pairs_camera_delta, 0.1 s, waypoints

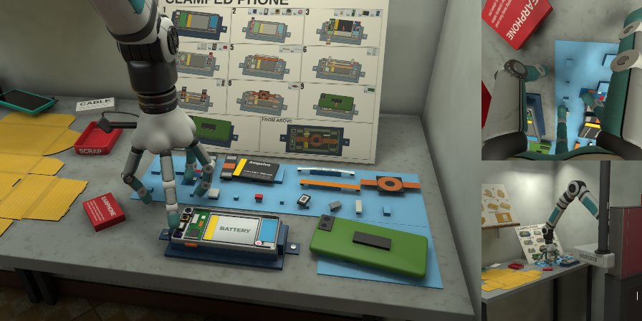R -116 47 759, 7 87 49, 89 -28 37, 76, tips 0 -46 146, 113 -37 129, 27 38 147, -27 37 146, -112 -36 129. Base. Camera 485, -4 -82 -57

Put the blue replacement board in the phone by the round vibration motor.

position x=-3 y=+10 z=-7 rotation rx=-0.7 ry=+0.7 rz=+0.7 grip=+1 thumb thumb_x=+0 thumb_y=+0 thumb_z=+0 index index_x=+0 index_y=+1 index_z=+0 middle middle_x=+1 middle_y=+0 middle_z=+1 ring ring_x=+0 ring_y=+0 ring_z=+0 little little_x=+0 little_y=+0 little_z=+0 | base forward=+1 left=+1 turn_left=+0.0
